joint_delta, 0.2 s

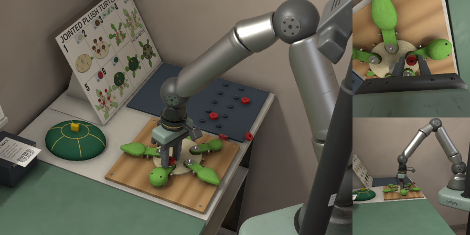R joints -19 27 24 117 -16 39 -151, 390 279 36, 0 0 -100, -40 92 0, 33. Torso joints 453. Base. Camera -707 787 1104, 72 -34 -61, -38 -92 6

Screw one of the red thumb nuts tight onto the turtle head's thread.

R500500500500500500500499
